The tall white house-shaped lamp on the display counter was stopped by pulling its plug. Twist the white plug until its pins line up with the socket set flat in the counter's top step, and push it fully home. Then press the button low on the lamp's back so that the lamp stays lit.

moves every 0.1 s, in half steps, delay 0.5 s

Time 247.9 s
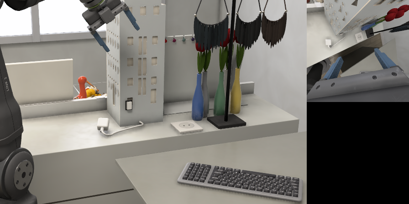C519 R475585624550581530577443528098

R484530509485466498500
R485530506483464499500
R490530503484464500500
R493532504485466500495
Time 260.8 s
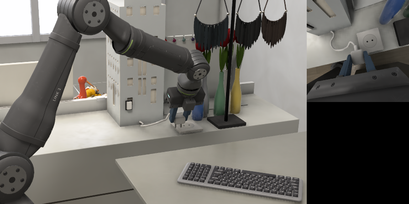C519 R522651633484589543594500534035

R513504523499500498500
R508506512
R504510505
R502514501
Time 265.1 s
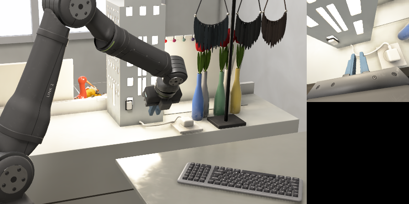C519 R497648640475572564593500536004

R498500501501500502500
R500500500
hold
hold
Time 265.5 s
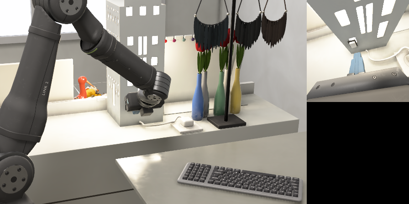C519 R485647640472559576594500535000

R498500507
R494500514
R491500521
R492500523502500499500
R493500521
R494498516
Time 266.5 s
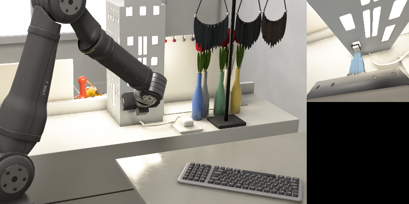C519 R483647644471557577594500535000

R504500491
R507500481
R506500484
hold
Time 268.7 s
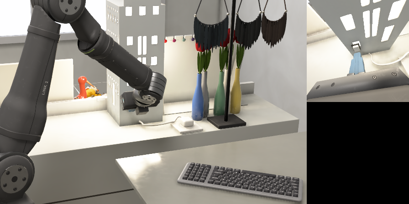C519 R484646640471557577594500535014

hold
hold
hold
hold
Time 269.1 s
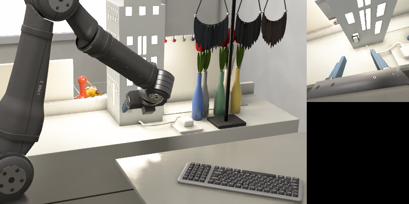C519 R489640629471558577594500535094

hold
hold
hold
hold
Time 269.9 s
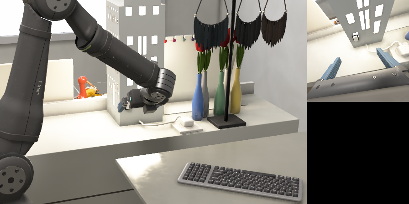C519 R489639628472557577594500535109

hold
hold
hold
hold
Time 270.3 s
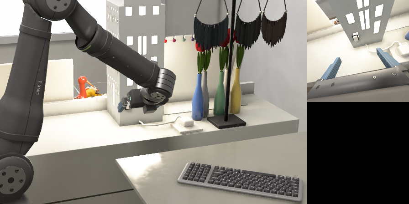C519 R489639628472557577594500535109

done
